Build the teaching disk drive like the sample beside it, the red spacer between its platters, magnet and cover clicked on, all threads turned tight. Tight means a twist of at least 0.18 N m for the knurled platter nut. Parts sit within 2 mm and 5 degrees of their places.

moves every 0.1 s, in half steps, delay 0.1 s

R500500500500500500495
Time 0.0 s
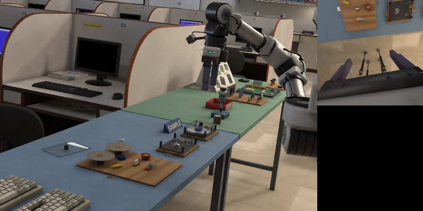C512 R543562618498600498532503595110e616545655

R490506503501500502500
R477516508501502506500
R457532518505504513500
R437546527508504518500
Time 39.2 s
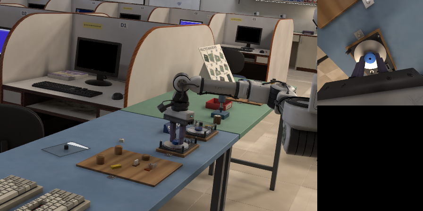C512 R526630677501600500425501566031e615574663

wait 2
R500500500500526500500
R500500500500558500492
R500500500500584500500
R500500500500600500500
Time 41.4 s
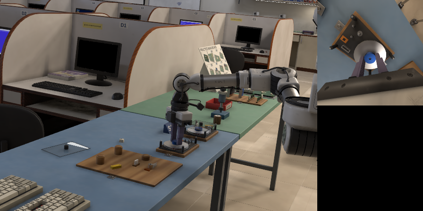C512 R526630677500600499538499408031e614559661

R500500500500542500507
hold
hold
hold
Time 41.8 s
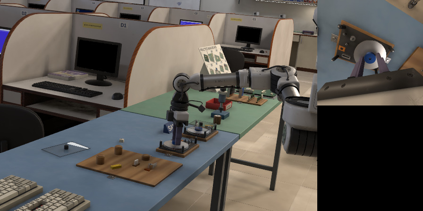C512 R526630677500600499521499402038e614558660

hold
R500500500500498500500
R500500500500484500500
R500500500500468500500
R500500500500452500500
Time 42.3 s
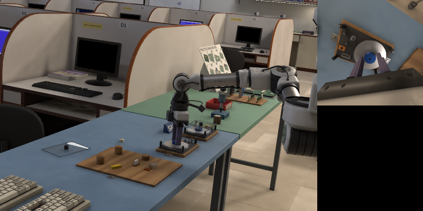C512 R526630677500600499529499404038e614559660

R500500500500438500500
R500500500500418500500
R500500500500404500500
R501500502500396500500
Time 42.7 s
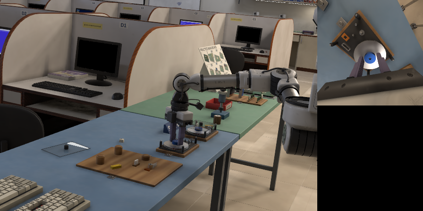C512 R526630677500600499573499432038e614562661

R501500502500394500500e503524505
R500500500500396500500
R500500500500396500500
R500500500500394500500
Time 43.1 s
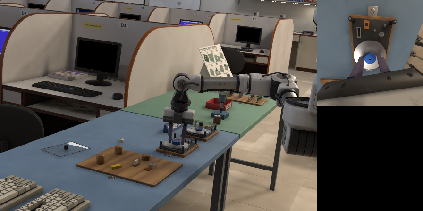C512 R526630677500600499600500503038e615566662

R500500500500394500500
R500500500500396500500
R500500500500396500500
R500500500500396500500
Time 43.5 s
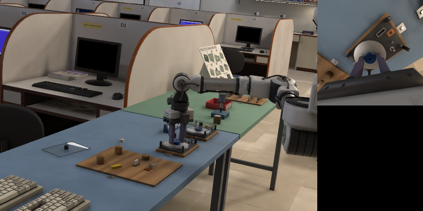C512 R526630677501600500568500573038e615569663

R500500500500394500500
R500500500500394500500
R500502500500396500500
R500500500500396500500
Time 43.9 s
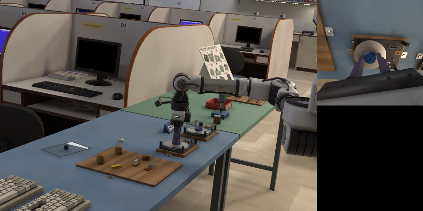C512 R526630677500600500496500600038e615571663

R500500500500394500500
R500500500500394500500
R500500500499396498500e501516502
R500500500499396498500
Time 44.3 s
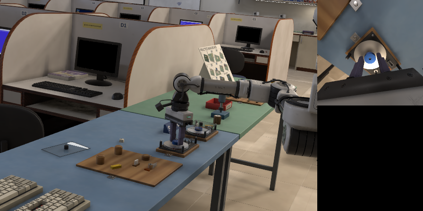C512 R526630677500600500426500567038e615574663

R500500500500396500500
R500500500500394500500
R500500500500394500500
R500500500500396500500
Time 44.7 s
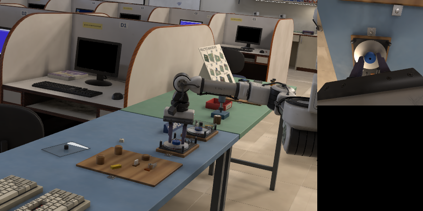C512 R526630677500600500400500495038e615576664

R500500500499396498500
R500500500499394498500
R500500500500398500500
R501500502500412500500
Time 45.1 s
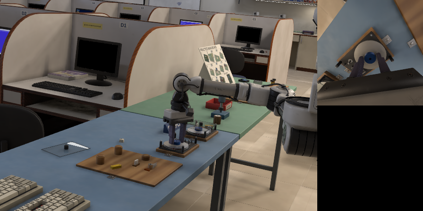C512 R526630677501600500433500426038e615577664

R500500500500430500500
R500500500500460500500
R500500500500486500500
hold
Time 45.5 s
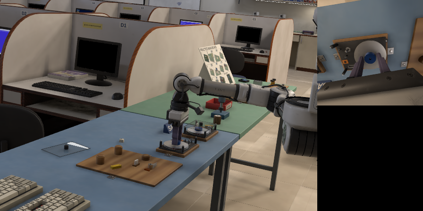C512 R526630677500600500469500405038e615577664

R500500500500500500485
hold
hold
hold
hold
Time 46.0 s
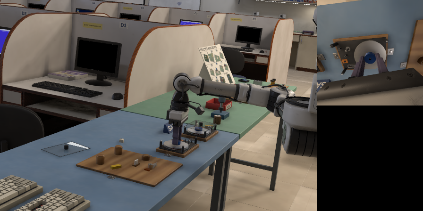C512 R526630677500600500470500405031e615577664

hold
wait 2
R500500500500528500500
R500500500500560500500
R501500502500584500500e500502500
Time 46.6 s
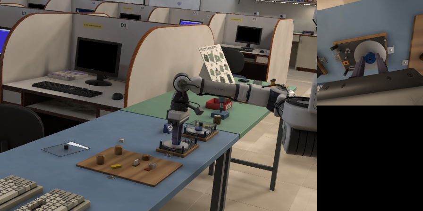C512 R526630677500600500450500413031e615577664

R501500502500598500500
R501500502500606500500
R501500502500608500500
R501500502500608500500
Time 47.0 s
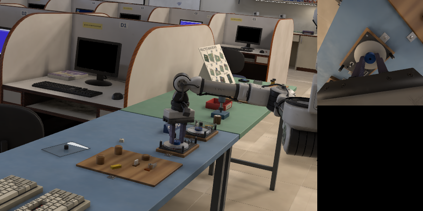C512 R526630677500600499404500472031e615576664

R501500502500608500500
R501500502500608500500
R501500502500608500500
R501500502500608500500
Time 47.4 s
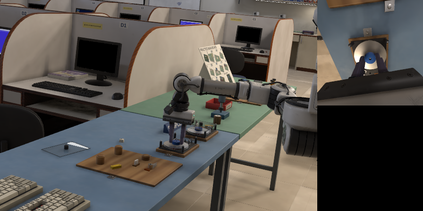C512 R526630677500600499414500550031e615574663

R501500502500608500500
R501500502500608500500e502492499
R501500502500610500500
R501500502500610500500
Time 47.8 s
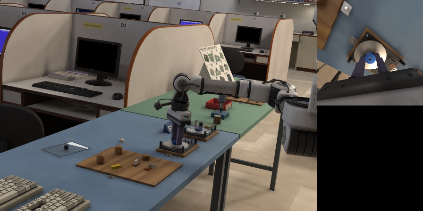C512 R526630677500600499477501597031e615572663

R501500502500608500500
R501500502500608500500
R500500500500608500500e497492499
R500500500500608500500
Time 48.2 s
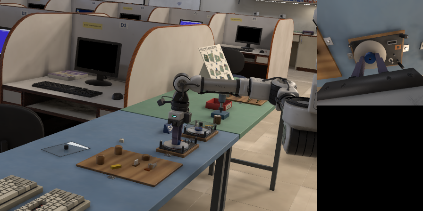C512 R526630677500600500555500584031e615570663

R500500500500608500500
R500500500500608500500
R500500500500608500500
R500500500500608500500
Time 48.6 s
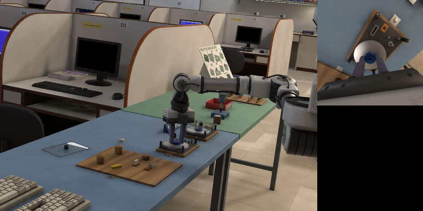C512 R526630677500600500598500518031e615566662

R500500500500608500500
R500500500500608500500
R500500500500608500500
R500500500500608500500
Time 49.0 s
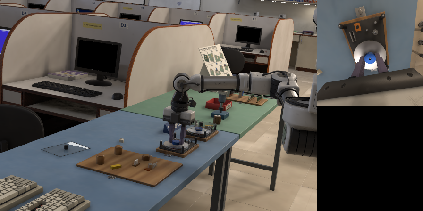C512 R526630677500600500581500441031e614562661

R499500498500604500500e498486497
R499500498500590500500
R499500498500572500510
R500500500500540500507
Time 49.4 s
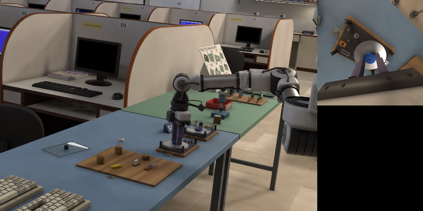C512 R527630677500600500526499404031e614559661

R500500500500514500500
hold
hold
hold
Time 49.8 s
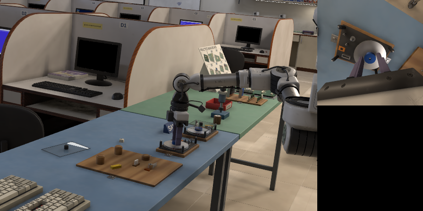C512 R526630677500600500520499402038e614559660

R500500500500496500500
R500500500500484500500
R500500500500468500500
R500502500500452500500
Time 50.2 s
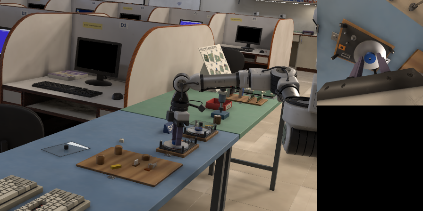C512 R526630677500600500532499405038e614559661

R500502500500438500500
R500500500500418500500
R500500500500404500500
R500500500500398500500
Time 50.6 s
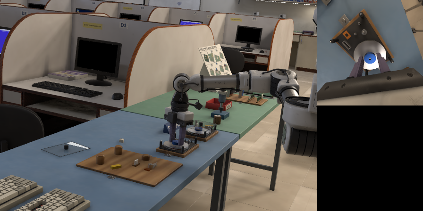C512 R526630677500600500579499439038e614562661

R500500500500396500500e503524505
R500500500500394500500
R501500502500394500500
R501500502500394500500
